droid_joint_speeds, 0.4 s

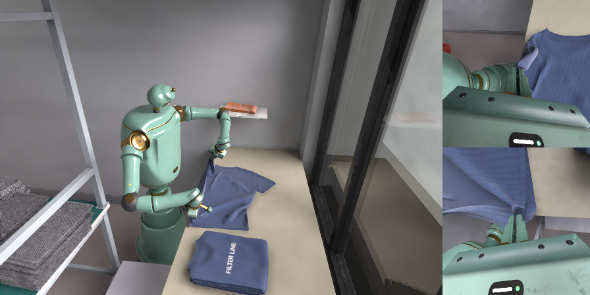R joints 40 53 -45 101 120 -108 -124, 394 -255 885, -22 39 -90, 18 -89 -43, 4. L joints 93 37 -107 110 151 -126 33, 316 216 965, -52 32 -79, 85 18 -49, 4. Torso joints 361. Base. Camera 896 -1243 1877, -29 83 -47, 94 33 1

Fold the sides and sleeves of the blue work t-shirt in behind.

[0.11, -0.13, -0.09, -0.24, 0.04, -0.14, -0.02, 0.95, -0.30, -0.03, 0.22, -0.46, -0.22, -0.03, -0.31, 0.95, 0.005, 0.000, 0.000, 0.000]
